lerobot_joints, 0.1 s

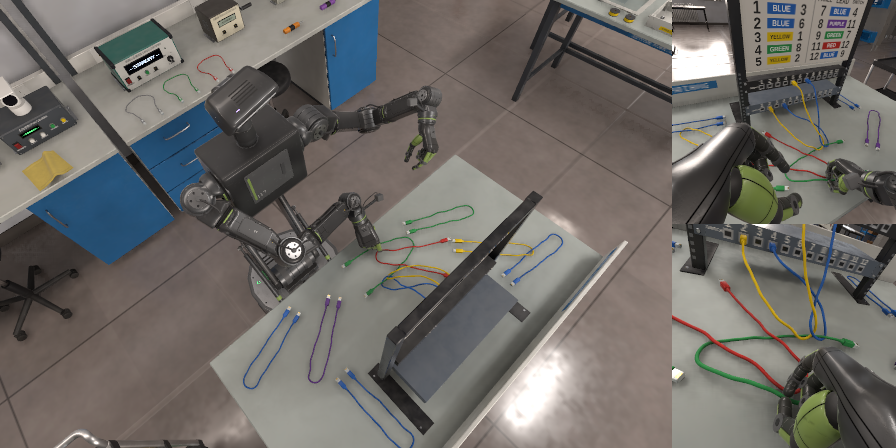R joints 54 -19 -100 74 16 -93 132, 382 220 14, 15 30 -94, 89 -45 0, 0, tips 18 44 106, 18 60 106, 7 45 62, -10 43 56, -22 42 51. L joints -3 54 47 104 102 -102 12, 332 417 287, -11 -63 -77, -99 16 0, 14, tips 15 -26 124, 15 -67 126, 6 -43 74, -10 -41 66, -22 -40 59. Torso joints 451. Base. Camera 808 -284 1322, -40 29 -87, 67 74 -6
{"right_j1.pos": 54.1, "right_j2.pos": -19.2, "right_j3.pos": -99.6, "right_j4.pos": 74.1, "right_j5.pos": 16.2, "right_j6.pos": -92.8, "right_j7.pos": 132.5, "right_grip.pos": 0, "right_thumb_x.pos": 18.0, "right_thumb_y.pos": 44.3, "right_thumb_z.pos": 106.3, "right_index_x.pos": 18.3, "right_index_y.pos": 59.9, "right_index_z.pos": 106.1, "right_middle_x.pos": 6.5, "right_middle_y.pos": 44.9, "right_middle_z.pos": 62.4, "right_ring_x.pos": -10.4, "right_ring_y.pos": 43.0, "right_ring_z.pos": 55.8, "right_little_x.pos": -22.0, "right_little_y.pos": 41.9, "right_little_z.pos": 50.7, "left_j1.pos": -2.6, "left_j2.pos": 54.4, "left_j3.pos": 47.2, "left_j4.pos": 104.4, "left_j5.pos": 102.0, "left_j6.pos": -101.7, "left_j7.pos": 11.5, "left_grip.pos": 14, "left_thumb_x.pos": 15.0, "left_thumb_y.pos": -26.5, "left_thumb_z.pos": 124.4, "left_index_x.pos": 15.5, "left_index_y.pos": -67.2, "left_index_z.pos": 125.6, "left_middle_x.pos": 5.9, "left_middle_y.pos": -43.5, "left_middle_z.pos": 74.2, "left_ring_x.pos": -9.6, "left_ring_y.pos": -40.7, "left_ring_z.pos": 66.3, "left_little_x.pos": -21.7, "left_little_y.pos": -39.5, "left_little_z.pos": 59.3, "t1.pos": 450.7, "forward.pos": 0.0, "left.pos": 0.0, "turn_left.pos": 0.0}

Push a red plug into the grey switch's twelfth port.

{"right_j1.pos": 53.8, "right_j2.pos": -19.0, "right_j3.pos": -101.9, "right_j4.pos": 74.1, "right_j5.pos": 16.7, "right_j6.pos": -91.8, "right_j7.pos": 134.2, "right_grip.pos": 0, "right_thumb_x.pos": 18.7, "right_thumb_y.pos": 49.4, "right_thumb_z.pos": 102.8, "right_index_x.pos": 19.3, "right_index_y.pos": 56.5, "right_index_z.pos": 105.5, "right_middle_x.pos": 6.5, "right_middle_y.pos": 44.9, "right_middle_z.pos": 62.7, "right_ring_x.pos": -10.6, "right_ring_y.pos": 42.6, "right_ring_z.pos": 55.9, "right_little_x.pos": -21.5, "right_little_y.pos": 41.6, "right_little_z.pos": 50.9, "left_j1.pos": -2.6, "left_j2.pos": 54.3, "left_j3.pos": 47.2, "left_j4.pos": 104.3, "left_j5.pos": 101.9, "left_j6.pos": -101.6, "left_j7.pos": 11.5, "left_grip.pos": 15, "left_thumb_x.pos": 15.2, "left_thumb_y.pos": -26.5, "left_thumb_z.pos": 124.4, "left_index_x.pos": 15.3, "left_index_y.pos": -67.5, "left_index_z.pos": 125.6, "left_middle_x.pos": 5.7, "left_middle_y.pos": -43.4, "left_middle_z.pos": 74.2, "left_ring_x.pos": -9.7, "left_ring_y.pos": -40.7, "left_ring_z.pos": 65.9, "left_little_x.pos": -21.5, "left_little_y.pos": -39.6, "left_little_z.pos": 59.1, "t1.pos": 451.2, "forward.pos": 0.0, "left.pos": 0.0, "turn_left.pos": 0.0}
